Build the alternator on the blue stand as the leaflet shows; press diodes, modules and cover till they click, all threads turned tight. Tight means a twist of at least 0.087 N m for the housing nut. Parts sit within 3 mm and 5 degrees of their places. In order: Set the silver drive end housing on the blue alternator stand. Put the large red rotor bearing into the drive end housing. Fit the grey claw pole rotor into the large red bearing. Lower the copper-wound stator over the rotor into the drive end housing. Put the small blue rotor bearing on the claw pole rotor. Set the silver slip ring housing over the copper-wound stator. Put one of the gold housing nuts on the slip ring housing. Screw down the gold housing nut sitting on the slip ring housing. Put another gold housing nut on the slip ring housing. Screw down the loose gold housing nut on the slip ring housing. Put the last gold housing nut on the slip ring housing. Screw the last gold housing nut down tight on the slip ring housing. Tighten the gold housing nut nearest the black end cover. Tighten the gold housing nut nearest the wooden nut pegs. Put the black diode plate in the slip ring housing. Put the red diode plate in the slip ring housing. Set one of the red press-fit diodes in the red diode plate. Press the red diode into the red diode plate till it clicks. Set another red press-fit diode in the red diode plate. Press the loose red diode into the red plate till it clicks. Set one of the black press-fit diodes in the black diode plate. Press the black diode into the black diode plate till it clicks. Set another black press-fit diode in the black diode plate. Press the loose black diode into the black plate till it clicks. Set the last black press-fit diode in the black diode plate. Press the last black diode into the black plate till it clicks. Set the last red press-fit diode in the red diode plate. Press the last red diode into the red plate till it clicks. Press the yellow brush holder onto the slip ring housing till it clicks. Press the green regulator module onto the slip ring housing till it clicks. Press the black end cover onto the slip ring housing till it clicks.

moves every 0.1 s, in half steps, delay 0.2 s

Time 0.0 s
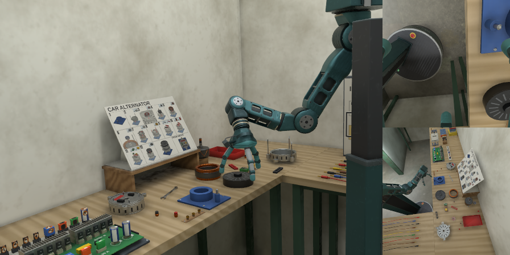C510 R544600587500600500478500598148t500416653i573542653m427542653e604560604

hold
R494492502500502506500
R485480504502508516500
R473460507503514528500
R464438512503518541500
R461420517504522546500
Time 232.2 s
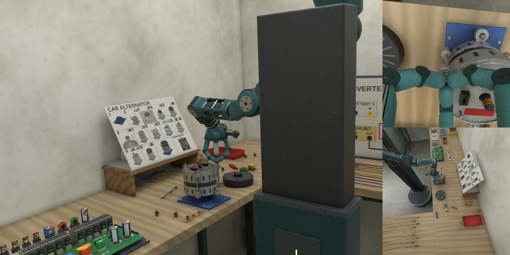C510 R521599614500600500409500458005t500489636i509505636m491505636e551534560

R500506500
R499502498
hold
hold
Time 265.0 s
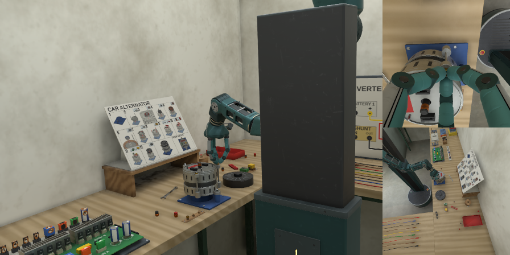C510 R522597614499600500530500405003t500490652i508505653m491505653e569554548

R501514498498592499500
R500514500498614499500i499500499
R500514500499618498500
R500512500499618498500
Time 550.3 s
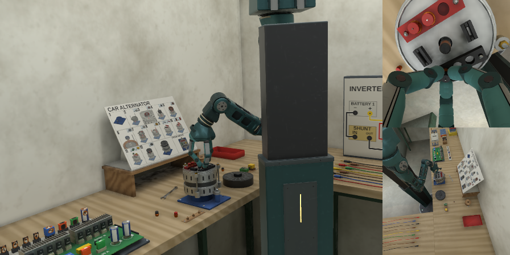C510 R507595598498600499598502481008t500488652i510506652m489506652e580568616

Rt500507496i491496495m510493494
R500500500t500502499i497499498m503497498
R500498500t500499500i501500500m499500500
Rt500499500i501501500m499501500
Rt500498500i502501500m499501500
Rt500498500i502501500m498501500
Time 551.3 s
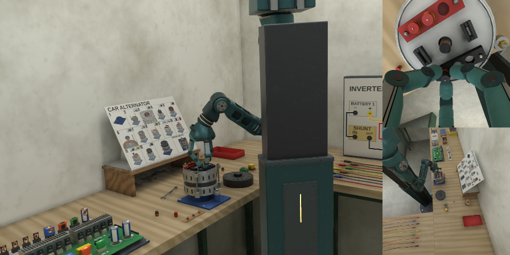C510 R507594598498600499598501482015t500484652i513507652m486508652e580568616

R500474500
R500484500
Rm499500500
hold
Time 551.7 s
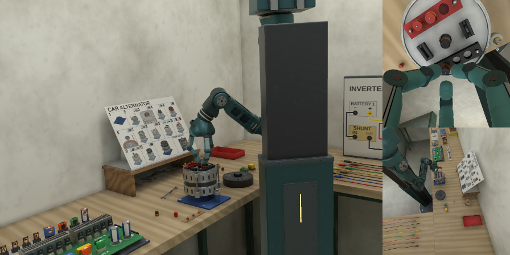C510 R507589598498600499598502481017t500483652i514508652m486508653e577568615

hold
Rt500504500i496498500m504497500
R498500501
R498502499499500498500t500504500i496498500
R498502499501500498500t500504500i495497500m505497500
R499502498501500498500t500504500m505497500
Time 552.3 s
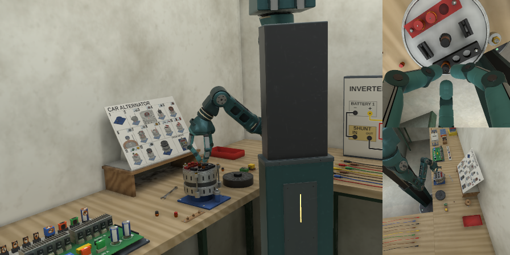C510 R507589598498600499598501482011t500486652i512507653m488507653e577568614

R499504498t500504500i495497500m505497500
R500506500t500504501i495497500m505497500
R500508500t500504500
R500508500t500501499i497498498m503498498
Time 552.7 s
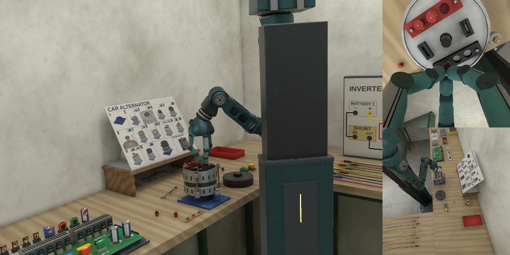C510 R507590598500600500598500482002t500491652i508504653m493504653e576568614

R500510500t500505497i492496496m508495496
R501510502
R502512501
R502516501t500505498
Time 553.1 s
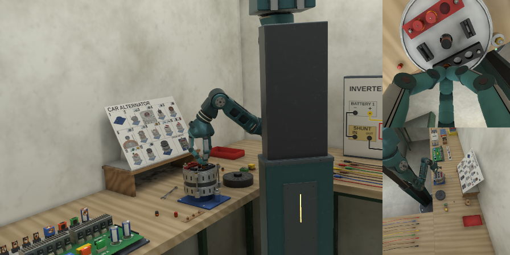C510 R507592598500600500598500482000t500492653i507504653m493504654e577568615

R501520502
R499524502
R496526501t500519489i476486482m525486481
R494532502t500531477i462478462m539477461
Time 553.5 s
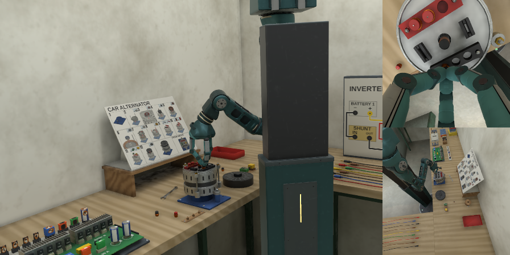C510 R508592598499600499598501482000t500492653i507504653m493504654e578568615

R494536502t500538468i455474446m545474445
hold
hold
hold
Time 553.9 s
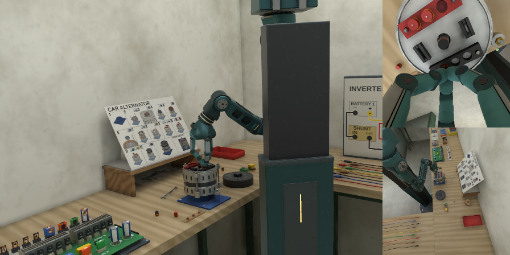C510 R508593598498600499598502482000t500495651i507504653m494504653e579568615

hold
R492528502
R492520502
R492512502
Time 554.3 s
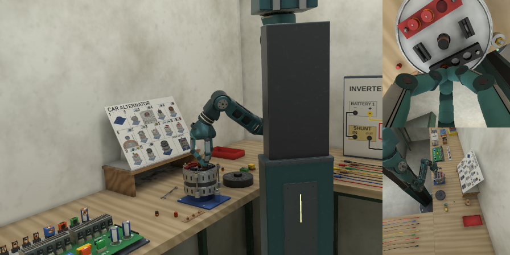C510 R508593598499600499598501482000t500495651i507504653m494504653e578568615

R494506502
R494504502
hold
hold
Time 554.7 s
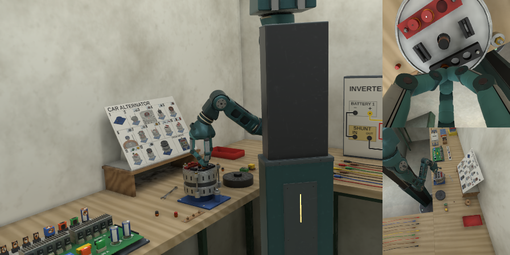C510 R508593598500600499598500482000t500495651i506504653m494504653e578568615

Rt500532473i458476453m542476452
Rt500517487i474485476m526485476
Rt500496498i498499495m501499495
Rt500488501i508505499m491505499
Ri510506500m490506500
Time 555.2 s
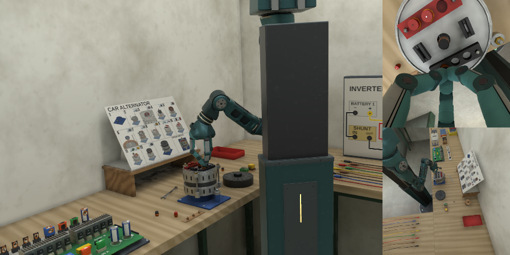C510 R508593598500600500598500482000t500494651i507504653m494504653e578568615

Ri509505502
Rt500497501i506504502m496502501
Ri501501501
hold
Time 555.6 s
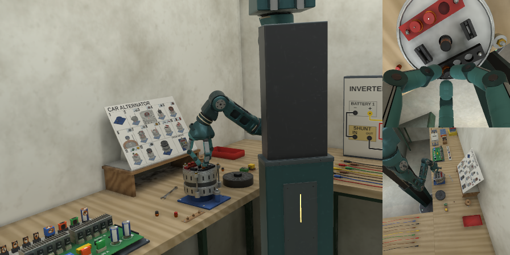C510 R507593598500600500598500482018t500483652i515509652m485509652e578568615

Ri499499500
R500494500
R500484500
R500476500
